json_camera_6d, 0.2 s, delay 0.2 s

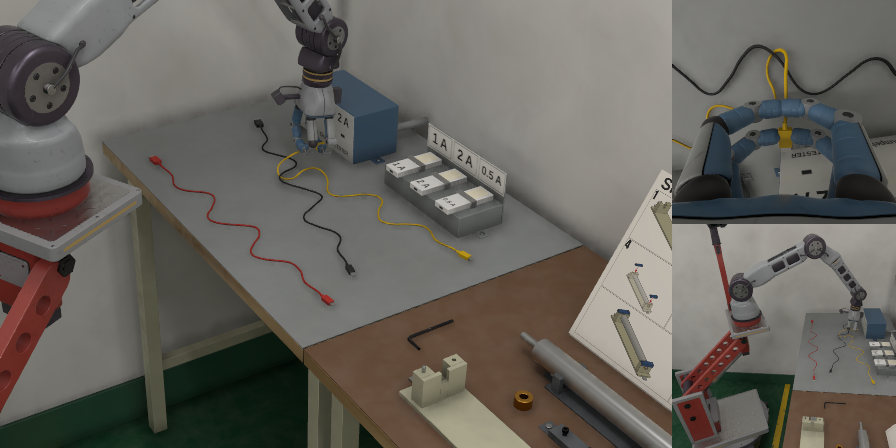R -51 -146 2249, -10 87 49, -39 -48 78, 0, tips 18 -6 129, 18 3 129, -18 14 130, -18 -12 130. Base. Camera 1096, 2 -85 -52
{"arm": {"position": [-0.051, -0.146, 2.249], "rotation": [-0.916, 0.113, -0.385, -0.390, -0.482, 0.785], "gripper": 0.000, "thumb": [0.018, -0.006, 0.129], "index": [0.018, 0.003, 0.129], "middle": [-0.018, 0.014, 0.130], "ring": [-0.018, -0.012, 0.130]}, "base": [0.000, 0.000, 0.000]}

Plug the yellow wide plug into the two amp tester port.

{"arm": {"position": [-0.053, -0.147, 2.252], "rotation": [-0.904, 0.128, -0.407, -0.416, -0.476, 0.775], "gripper": 0.000, "thumb": [0.018, 0.011, 0.116], "index": [0.018, -0.023, 0.107], "middle": [-0.018, -0.012, 0.110], "ring": [-0.018, 0.014, 0.109]}, "base": [0.000, 0.000, 0.000]}
